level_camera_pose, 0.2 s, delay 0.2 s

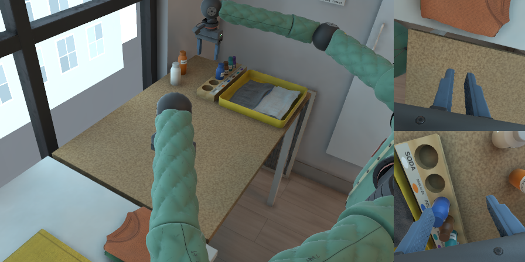R 92 727 1482, 0 100 0, -85 1 52, 74. L -23 709 714, 0 100 0, -85 0 52, 16. Base. Camera 1661, 4 62 79, 100 -6 0
R523682620500600500415501552074 L494677428500600500415500552016 B500500500

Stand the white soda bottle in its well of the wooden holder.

R513682620500600500415500552075
